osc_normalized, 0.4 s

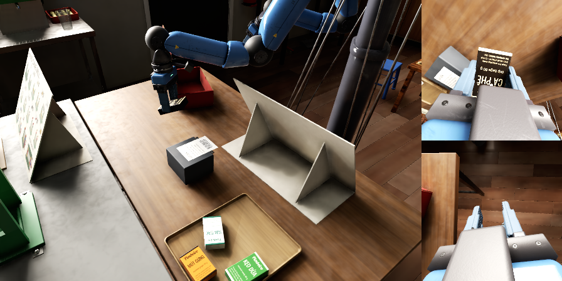R 399 -216 157, 49 -19 -85, -36 -93 0, 40. L 484 429 149, -11 4 -99, 8 -100 -5, 57. Base. Camera 21 1166 676, 30 -72 -63, -92 -39 0

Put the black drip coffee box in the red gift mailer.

[0.000, 0.000, 0.000, 0.000, 0.000, 0.000, 0.14, -0.172, -0.543, 0.025, 0.071, -0.219, 0.238, -0.11, 0.000, 0.000, 0.000]
